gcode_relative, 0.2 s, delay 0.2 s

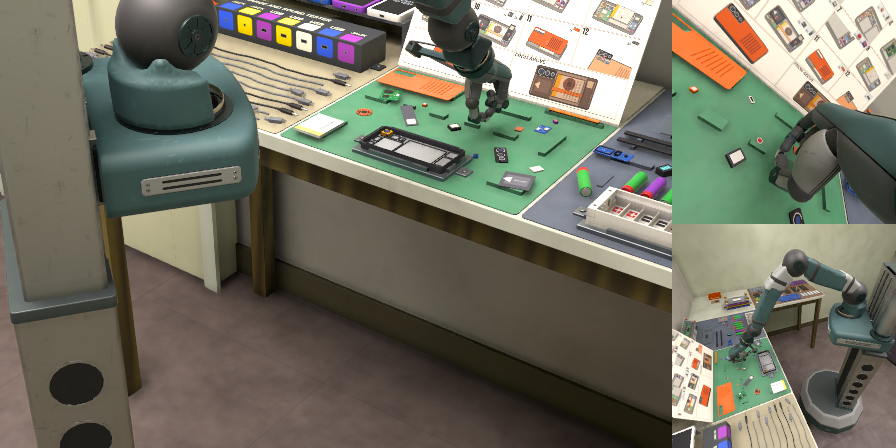R 619 298 20, 4 1 -100, 89 46 4, 1, tips 17 35 106, 18 57 108, 7 44 64. Base. Camera -100 -1131 767, 26 82 -51, 95 -30 0

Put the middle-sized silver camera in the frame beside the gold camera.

G91 G1 X-12.2 Y0.2 Z5.1 A0.7 B-0.8 C0.5 S0.0
